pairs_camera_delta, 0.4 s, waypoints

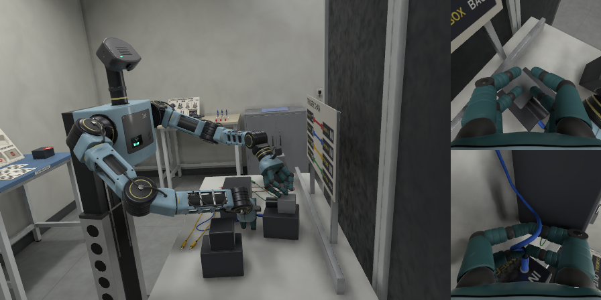R 97 254 1141, 24 43 87, 5 -90 43, 0, tips 19 -2 109, 19 7 111, -19 6 108, -19 -8 109. L 203 139 1026, 40 81 -43, -87 20 -44, 14, tips 19 15 131, 19 -15 131, -19 -14 131, -19 15 131. Base. Camera 1434, -8 -96 -26

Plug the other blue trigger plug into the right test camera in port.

R: position x=+11 y=+1 z=-4 rotation rx=-0.1 ry=-0.1 rz=+0.2 thumb thumb_x=+0 thumb_y=+12 thumb_z=-11 index index_x=+0 index_y=-19 index_z=-18 middle middle_x=+0 middle_y=-16 middle_z=-14 ring ring_x=+0 ring_y=+16 ring_z=-14 | L: position x=+2 y=+8 z=+3 rotation rx=+0.5 ry=-0.3 rz=+0.1 grip=-1 thumb thumb_x=+0 thumb_y=+0 thumb_z=+0 index index_x=+0 index_y=+0 index_z=+0 middle middle_x=+0 middle_y=-1 middle_z=+0 ring ring_x=+0 ring_y=+4 ring_z=+2 | base forward=+0 left=+0 turn_left=+0.0
